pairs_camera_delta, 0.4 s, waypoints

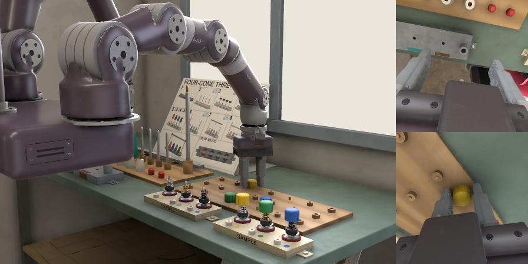R 143 132 1342, -1 99 17, 96 -4 26, 34. L -231 -52 1458, 0 99 17, 64 13 -75, 94. Base. Camera 385, -1 -99 -17

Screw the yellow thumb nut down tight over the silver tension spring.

R: position x=+0 y=-4 z=-1 rotation rx=-0.1 ry=+0.0 rz=+0.0 grip=-34 | L: rotation rx=+0.0 ry=+0.0 rz=+0.1 | base forward=+0 left=+0 turn_left=+0.0
